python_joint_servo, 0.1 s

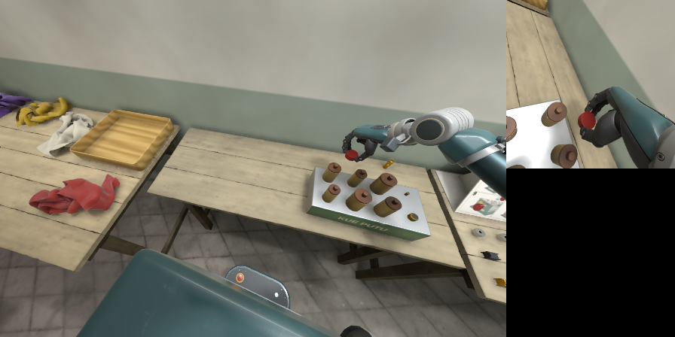R joints 76 56 -76 99 86 -56 -6, 578 -154 183, 1 1 -100, 68 73 1, 28, tips 16 23 124, 24 67 125, 6 66 125, -10 41 57, -22 41 52. Torso joints 708. Base. Camera 121 22 618, 53 21 -82, 36 -93 0
arm.servo_j([1.324, 0.979, -1.326, 1.726, 1.505, -0.975, -0.113])
arm.gripper.move(0.028)
arm.move_thumb(0.016, 0.023, 0.124)
arm.move_index(0.024, 0.067, 0.125)
arm.move_middle(0.006, 0.066, 0.125)
arm.move_ring(-0.010, 0.041, 0.057)
arm.move_little(-0.022, 0.041, 0.052)
torso.move(0.708)
base.move(0.000, 0.000, 0.000)

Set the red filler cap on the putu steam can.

arm.servo_j([1.308, 1.107, -1.272, 1.740, 1.656, -1.029, -0.316])
arm.gripper.move(0.013)
arm.move_thumb(0.017, 0.043, 0.119)
arm.move_index(0.023, 0.058, 0.123)
arm.move_middle(0.006, 0.056, 0.122)
arm.move_ring(-0.010, 0.042, 0.056)
arm.move_little(-0.021, 0.042, 0.051)
